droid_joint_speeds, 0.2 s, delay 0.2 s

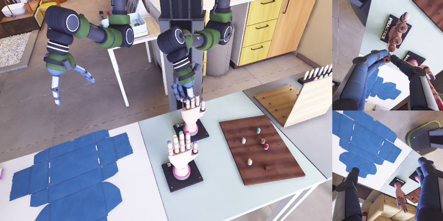R joints 3 14 115 -11 -91 -167, 565 -270 353, 0 0 -100, -94 35 0, 126, tips 0 -75 146, 12 74 147, -12 74 147. L joints -26 -1 115 -33 -103 -114, 431 101 240, -8 -9 -99, 62 78 -12, 5, tips 0 13 145, 12 -8 146, -12 -10 146. Torso joints 800. Base. Camera 1031 237 792, -67 -24 -71, -24 97 -10

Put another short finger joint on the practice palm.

[0.00, 0.00, 0.00, 0.00, 0.00, 0.00, 0.00, 0.000, 0.000, 0.000, 0.000, 0.000, 0.000, 0.000, 0.000, 0.000, -0.01, -0.01, 0.00, 0.00, 0.00, 0.01, 1.00, 0.000, 0.000, 0.000, 0.000, 0.000, 0.000, 0.000, 0.000, 0.000, 0.000, 0.000, 0.000, 0.00]
